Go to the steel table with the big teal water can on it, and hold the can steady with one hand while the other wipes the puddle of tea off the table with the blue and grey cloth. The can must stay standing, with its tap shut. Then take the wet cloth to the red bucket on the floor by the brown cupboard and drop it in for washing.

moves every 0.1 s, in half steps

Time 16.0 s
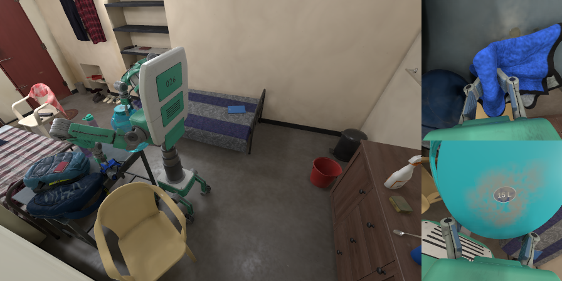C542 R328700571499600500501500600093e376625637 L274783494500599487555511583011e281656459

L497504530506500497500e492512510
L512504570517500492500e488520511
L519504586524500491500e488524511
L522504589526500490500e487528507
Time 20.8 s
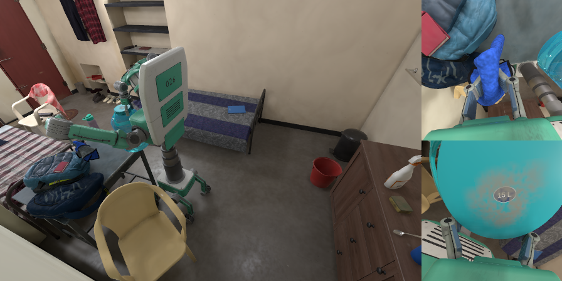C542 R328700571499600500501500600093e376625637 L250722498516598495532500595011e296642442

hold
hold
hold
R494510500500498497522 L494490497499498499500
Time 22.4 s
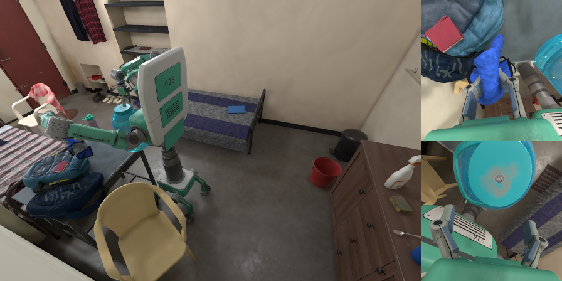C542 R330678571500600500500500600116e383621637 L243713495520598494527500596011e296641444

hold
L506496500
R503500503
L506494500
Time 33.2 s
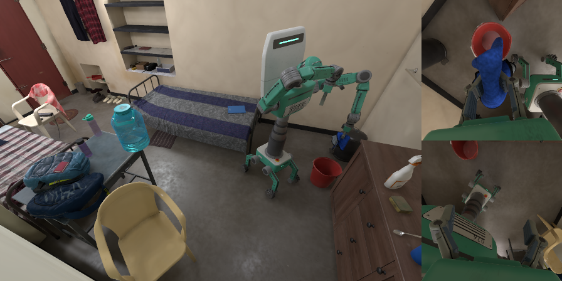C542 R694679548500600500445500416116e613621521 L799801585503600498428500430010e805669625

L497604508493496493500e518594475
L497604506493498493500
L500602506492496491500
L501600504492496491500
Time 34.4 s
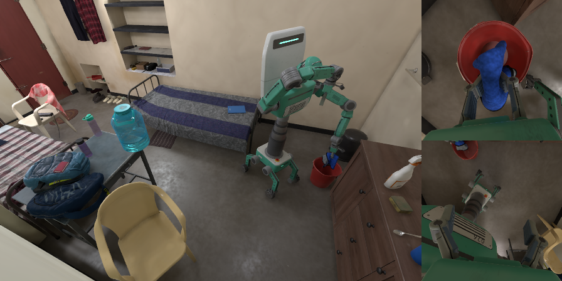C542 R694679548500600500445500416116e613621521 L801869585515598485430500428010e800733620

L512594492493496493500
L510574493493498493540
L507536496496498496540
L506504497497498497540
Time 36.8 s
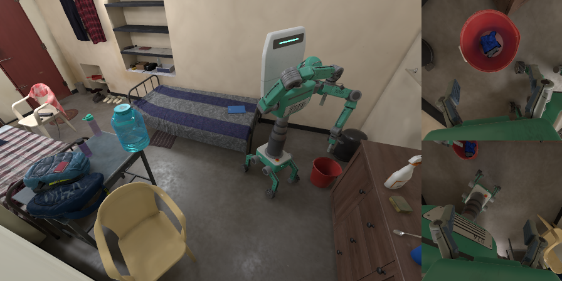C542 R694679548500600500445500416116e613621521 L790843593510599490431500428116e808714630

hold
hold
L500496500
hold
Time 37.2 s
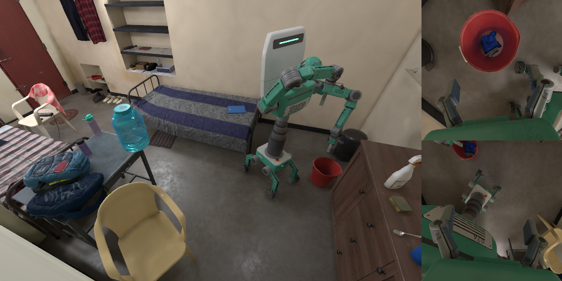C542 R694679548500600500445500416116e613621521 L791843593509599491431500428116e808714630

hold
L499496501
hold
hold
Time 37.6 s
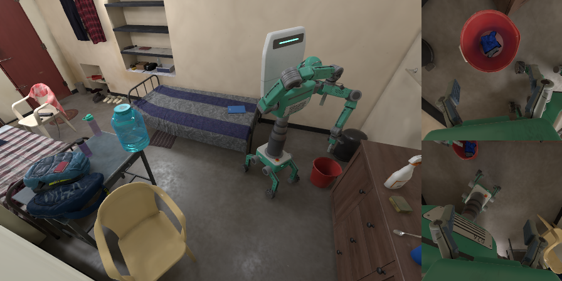C542 R694679548500600500445500416116e613621521 L791843593509599491431500428116e808714630

hold
hold
hold
hold
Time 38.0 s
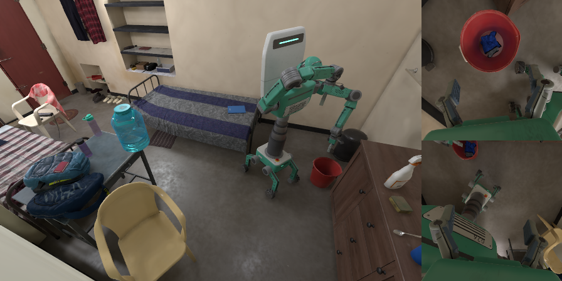C542 R694679548500600500445500416116e613621521 L791843593509599491431500428116e808714630

hold
hold
hold
hold
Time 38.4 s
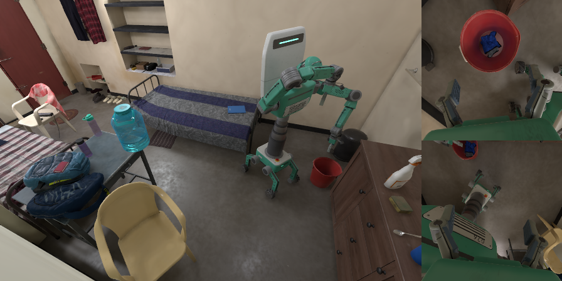C542 R694679548500600500445500416116e613621521 L791843593509599491431500428116e808714630

hold
hold
hold
hold
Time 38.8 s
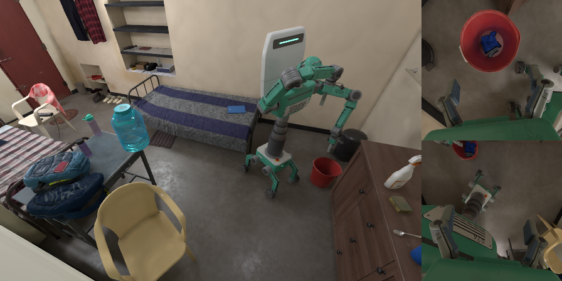C542 R694679548500600500445500416116e613621521 L791843593509599491431500428116e808714630

done
